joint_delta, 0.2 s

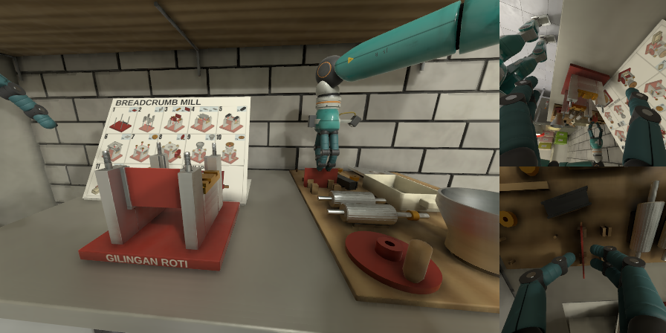R joints 93 67 -85 67 -77 85 44, 557 -381 80, -1 0 -100, -91 42 1, 21, tips 0 -20 145, 12 19 147, -12 19 147. L joints 82 60 -45 79 -72 98 33, 516 204 195, -6 -42 -91, 99 -13 0, 126, tips 0 75 146, 12 -74 147, -12 -74 147. Torso joints 482. Base. Head -20 14. Camera 196 -32 187, 91 -33 -24, -34 -94 0

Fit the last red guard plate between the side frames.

R488497499502497485501501t500499500i500500500m500500500 L500500500500500500500499i500499500m500501500 B500500500
